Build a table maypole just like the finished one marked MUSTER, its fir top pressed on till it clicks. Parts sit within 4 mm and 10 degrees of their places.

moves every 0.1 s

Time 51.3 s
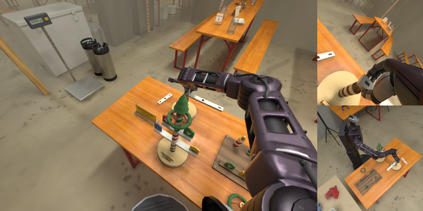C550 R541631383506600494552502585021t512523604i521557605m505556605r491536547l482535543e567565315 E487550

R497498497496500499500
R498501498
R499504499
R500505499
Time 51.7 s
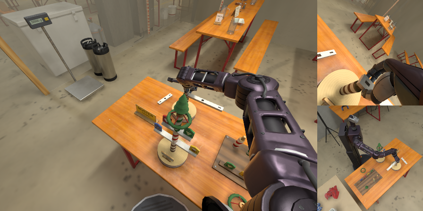C550 R541632383507599491552504585021t512523604i521557605m505556604r491536547l482535543e566565315 E487550

R500507498
R500499499
hold
hold
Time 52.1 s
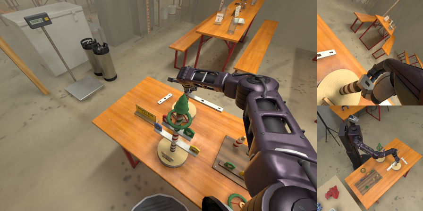C550 R541632383507599491552504585021t512523604i521556605m505556604r491536547l482535543e566565315 E487550

hold
hold
hold
R499499499t504524491
R499497499
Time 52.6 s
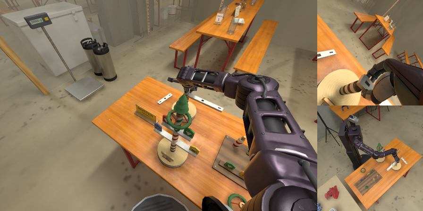C550 R541632383507599491552504585021t512523604i521556605m505556604r491536547l482535543e566565315 E487550

R499497499500499499500
R500497500501499498500
R500499500502500497500
R500502499
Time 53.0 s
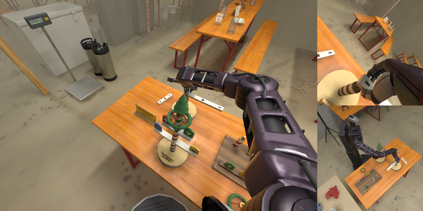C550 R541631383509599492552502586021t512523604i521557605m505556604r491536547l482535543e566565315 E487550

R500504499
R500505499
R500506499
R499499499
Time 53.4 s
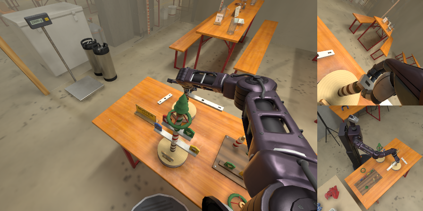C550 R541632384510599493552501586020t512523604i521556605m505556604r491536547l482535543e565566316 E487550

hold
hold
hold
hold
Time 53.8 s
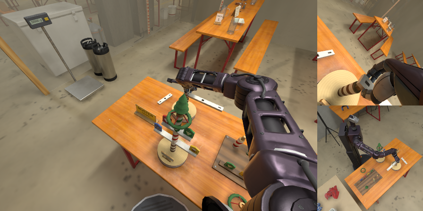C550 R541632383510599493552501586021t512523604i521557605m505556604r491536547l482535543e565566315 E487550

hold
hold
R500499499
R500498498
R499497499499499500500
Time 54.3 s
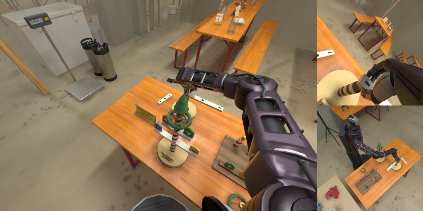C550 R541632383510599492552502586021t512523604i521557605m505556604r491536547l482535543e566566315 E487550

R499497499498498500500
R499499500
R499502499
R499505499
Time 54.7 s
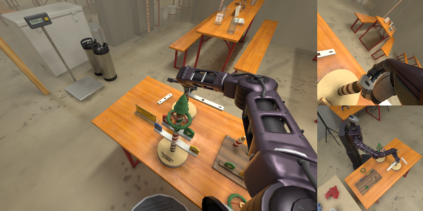C550 R541632383510599491550503586021t512523604i521557605m505556604r491536547l482535543e565566315 E487550

R499505499
R499499499
hold
hold
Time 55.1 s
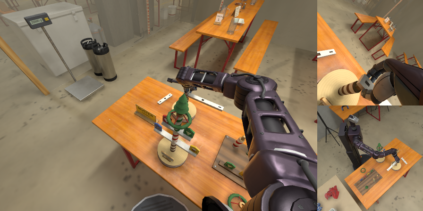C550 R541632383510599491550503586021t512523604i521557605m505556604r491536547l482535543e565566316 E487550

hold
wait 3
R500499499
R500498498
R498497498499500499500
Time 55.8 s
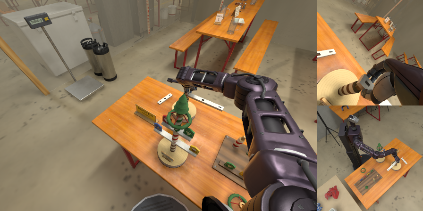C550 R541632383510599491550503586021t512523604i521557605m505556604r491536547l482535543e565566315 E487550

R496498498499501498500
R495500498499501498500e492496504
R497502498e494495504
R499503499i497487496e496497502
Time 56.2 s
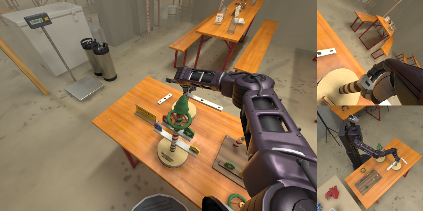C550 R540632383511599490551503586021t512523604i521557605m505556604r491536547l482535543e563564316 E487550

R500505499e498502501
R499507499e498503500
R499499499
Rt504525490
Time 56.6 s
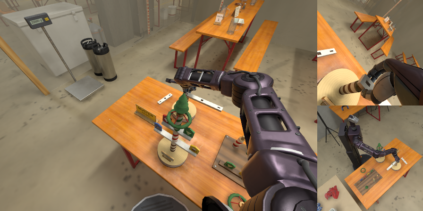C550 R540632383511599490551503586021t512523604i519557605m505556604r491536547l482535543e563564317 E487550

hold
Ri499486496m500490496
hold
R500500499
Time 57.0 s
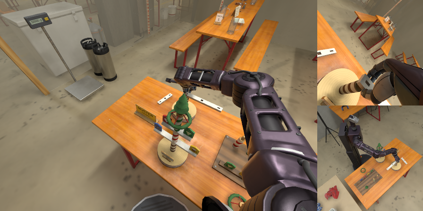C550 R540632383511599489551503586020t513523604i519557605m505556604r491536547l482535543e563564317 E487550

hold
R500499499
R499498499
R499497499498500499500t503524491
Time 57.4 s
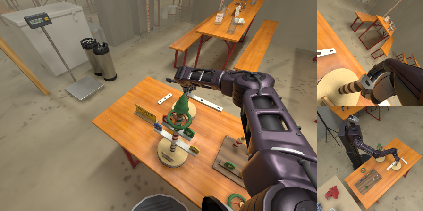C550 R540632383511599489551503586020t513523604i520557605m505556604r491536547l482535543e563564317 E487550

R500498500497500499500
R500498501496500499500
R500499501496500500500t502523492i498487496m500490496
R500501501
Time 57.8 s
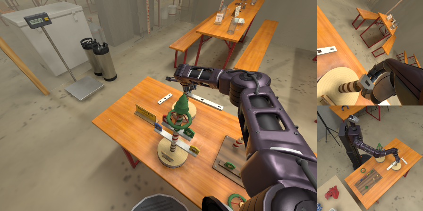C550 R540631383512598484551508586021t513523604i519557605m505556604r491536547l482535543e561564317 E487550

R500503500
R499504499t502522492m499491496
R499506499i499488496
R499499499t503523491
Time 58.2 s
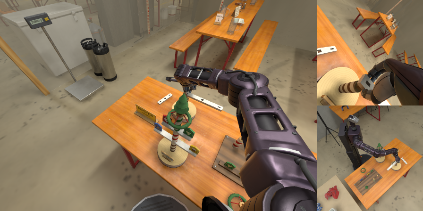C550 R540632384512598484551507586021t512523604i519556605m505556604r491536547l482535543e561565318 E487550

Rt503525491i499487496m500490496
hold
hold
hold
hold
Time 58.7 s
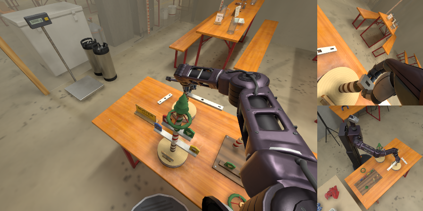C550 R540632384512598484551508586021t512523604i519557605m505556604r491536547l482535543e561564317 E487550

Rt504526490i499486496m499489496
R500498499
R500497499
R500497498501501499500
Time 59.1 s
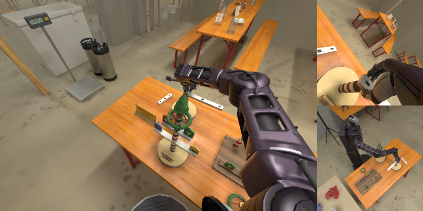C550 R540631384512598484551508586020t512523604i520557605m505556604r491536547l482535543e561564317 E487550

R500498497504501499500t503525491
R500500497
R500503499t503523491i498487496m500490496
R500505499t503522492i498488496
